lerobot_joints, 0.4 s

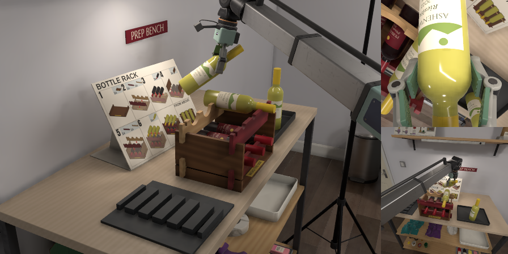R joints 33 107 225 225 12 -102 111, 818 -451 289, 17 13 -98, 63 -78 1, 59. Torso joints 612. Camera 244 817 642, 43 -82 -38, -88 -47 0
{"j1.pos": 33.5, "j2.pos": 106.6, "j3.pos": 225.2, "j4.pos": 225.2, "j5.pos": 12.2, "j6.pos": -102.0, "j7.pos": 110.6, "grip.pos": 61, "t1.pos": 611.6}

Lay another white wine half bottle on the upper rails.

{"j1.pos": 33.0, "j2.pos": 107.5, "j3.pos": 166.3, "j4.pos": 166.3, "j5.pos": 21.0, "j6.pos": -92.3, "j7.pos": 127.0, "grip.pos": 51, "t1.pos": 611.8}
